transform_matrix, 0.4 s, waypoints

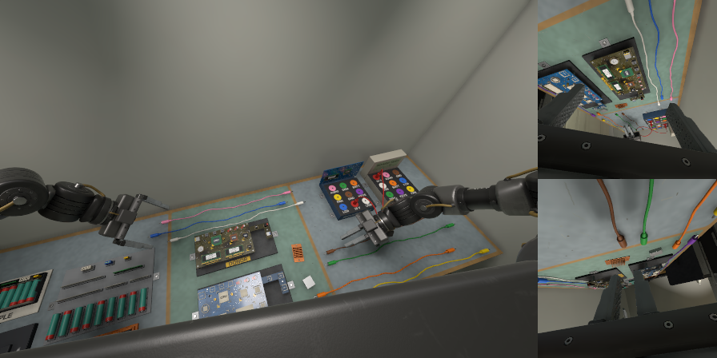R 327 -316 82, -14 81 -57, -99 -15 3, 18. L 420 290 204, 0 -57 -82, 90 -35 24, 110. Base. Head -9 53. Camera 124 -11 765, 60 -9 -80, -15 -99 0
right matrix: 0.056 -0.989 -0.139 0.327 -0.573 -0.146 0.807 -0.316 -0.818 0.034 -0.574 0.082; gripper: 0.018
left matrix: 0.426 0.905 0.000 0.420 0.742 -0.349 -0.573 0.290 -0.519 0.244 -0.820 0.204; gripper: 0.110
base: 0.000 0.000 0.000
head: -0.148 0.921

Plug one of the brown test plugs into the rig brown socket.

right matrix: 0.085 -0.987 -0.136 0.324 -0.570 -0.160 0.806 -0.314 -0.818 0.010 -0.576 0.047
left matrix: 0.421 0.907 0.001 0.421 0.744 -0.344 -0.573 0.289 -0.520 0.242 -0.819 0.204
base: 0.000 0.000 -0.001
